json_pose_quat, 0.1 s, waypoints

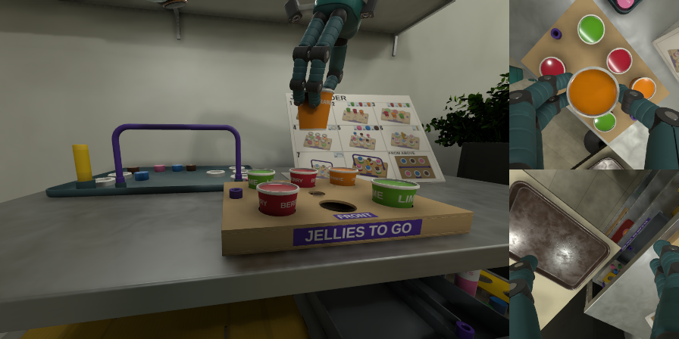R 418 -207 241, 0 0 -100, 0 100 0, 126, tips 0 -75 146, 12 74 147, -12 74 147. L 438 194 183, -2 25 -97, 100 9 0, 41, tips 0 29 145, 12 -29 146, -12 -29 147. Base. Head 43 9. Camera 164 63 121, 72 67 -16, 68 -73 0
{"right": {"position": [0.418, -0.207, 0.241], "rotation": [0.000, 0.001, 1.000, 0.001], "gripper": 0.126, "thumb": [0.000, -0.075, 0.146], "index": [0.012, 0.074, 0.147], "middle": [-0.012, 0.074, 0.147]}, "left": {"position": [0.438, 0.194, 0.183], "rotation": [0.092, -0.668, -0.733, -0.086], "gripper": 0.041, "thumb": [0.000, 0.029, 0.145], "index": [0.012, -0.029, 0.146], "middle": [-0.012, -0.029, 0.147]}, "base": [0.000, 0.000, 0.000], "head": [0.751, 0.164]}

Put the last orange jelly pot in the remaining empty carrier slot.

{"left": {"position": [0.419, 0.147, 0.139], "rotation": [0.091, -0.669, -0.733, -0.080], "gripper": 0.027, "thumb": [0.000, 0.017, 0.142], "index": [0.012, -0.020, 0.145], "middle": [-0.012, -0.019, 0.144]}, "head": [0.742, 0.164]}
